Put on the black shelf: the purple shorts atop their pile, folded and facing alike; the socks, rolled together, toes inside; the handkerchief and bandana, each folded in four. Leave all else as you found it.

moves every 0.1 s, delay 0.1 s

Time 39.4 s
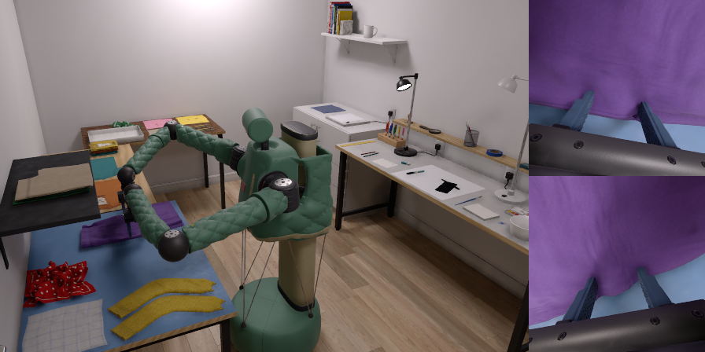C524 R325764736501600500409500458056e363685854 L348764685500600500591500542059e418711580

R501502500500500500497
L501503500500500500497
hold
L501502499
R501502500500500501490 L501502499500500500490
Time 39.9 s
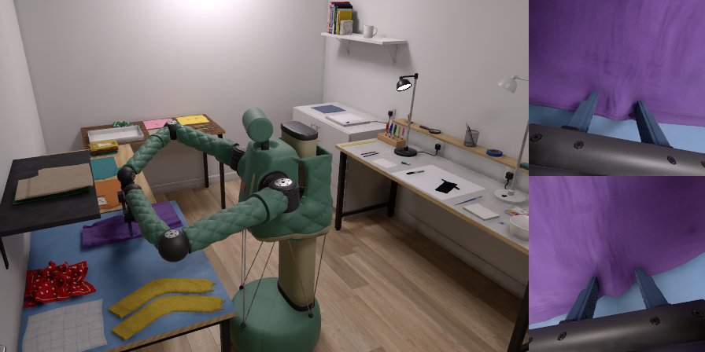C524 R325764736501600499409501458053e363685854 L348764685500600500591500542054e418712580

R501502500500500501490 L501503500500500500490
R501502500500500500497 L501503500500500500496
hold
R501502500500500500497 L501502499500500500497
R502502500500500501497
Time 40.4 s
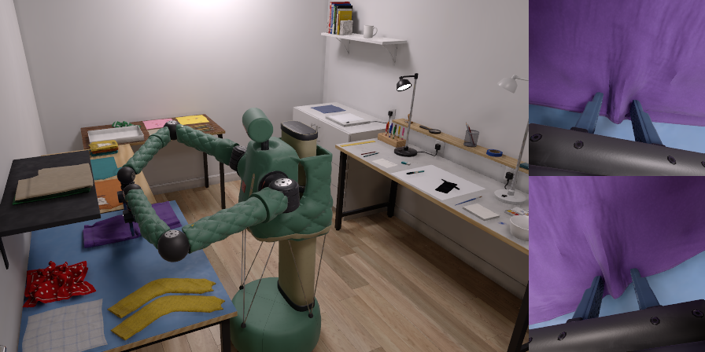C524 R324764736501600499409500458041e363685854 L348764685500600500591500542039e418712580

hold
L502503500
R501502500501500500490 L502503500500500500490
R501502500501500500490 L501503499500500500490
R501502500500500500496 L501503499500500500495
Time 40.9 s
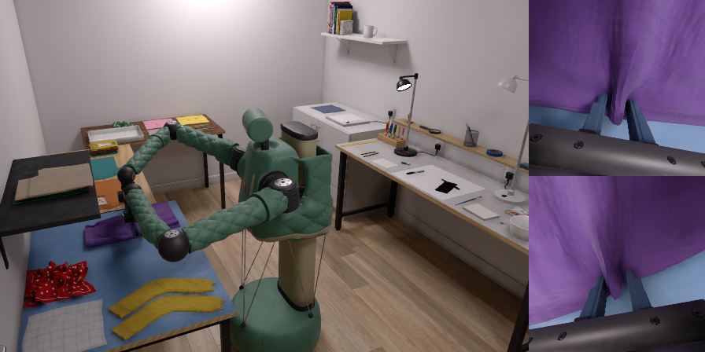C524 R325764736500600500409500458029e363685854 L348764685500600500591500542030e418711580

hold
hold
hold
R501503500500500500490 L501502499500500500490
R501503500500500500490 L501502499500500500490
